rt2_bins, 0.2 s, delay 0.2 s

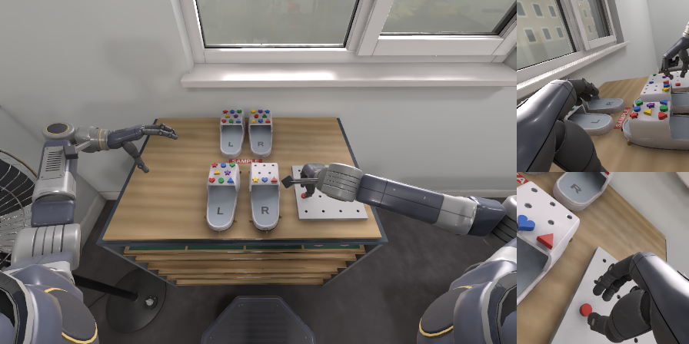R 468 -153 72, 2 1 -100, 100 0 2, 22, tips 15 28 125, 23 65 125, 6 66 126, -10 40 66, -21 39 60. L 543 297 157, -8 -65 -76, -52 68 -53, 96, tips 15 23 117, 21 -116 118, 4 -117 119, -12 -117 115, -28 -114 95. Base. Head 0 52. Camera 109 0 622, 61 0 -79, 0 -100 0

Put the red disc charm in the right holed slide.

0 128 128 128 128 128 128 197 128 128 128 128 128 128 128 128 128 128 128 128 128 128 128 128 128 128 128 128 128 1 128 128 128 128 128 128 128 128 128 128 128 128 128 128 128 128 128 128 128 128
